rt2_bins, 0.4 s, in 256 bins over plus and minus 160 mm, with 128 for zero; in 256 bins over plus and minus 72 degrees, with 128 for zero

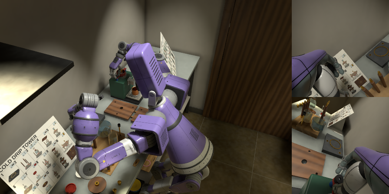R 566 -396 216, 0 0 -100, 31 95 0, 24, tips 15 27 124, 24 66 125, 6 67 125, -10 40 66. L 419 250 384, 0 0 -100, -99 15 0, 43, tips 15 -18 124, 24 -75 126, 6 -76 125, -10 -40 66. Base. Camera -247 980 1313, 30 -71 -64, -92 -39 1

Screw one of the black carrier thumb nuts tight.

0 128 126 128 128 128 124 219 127 133 128 127 124 128 128 123 128 128 128 128 128 128 128 128 128 128 143 128 128 128 128 128 128 128 128 128 128 128 128 128 128 128
